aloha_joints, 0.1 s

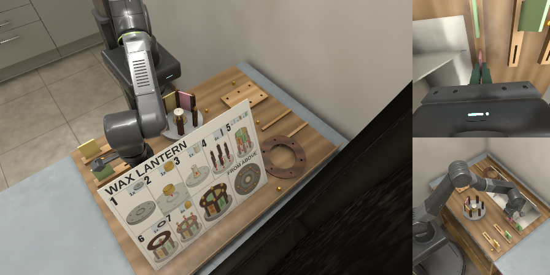R joints 22 49 69 0 62 68, 581 -284 92, 0 0 -100, -100 0 0, 4. Torso joints 462. Base. Camera 944 -339 760, -44 35 -83, 61 79 1
[0.388, 0.862, 1.201, -0.001, 1.075, 1.184, 0.03, 0.462, 0.000, 0.000, 0.000]

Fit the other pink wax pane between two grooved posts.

[0.389, 0.845, 1.193, -0.001, 1.099, 1.184, 0.00, 0.463, 0.000, 0.000, 0.000]
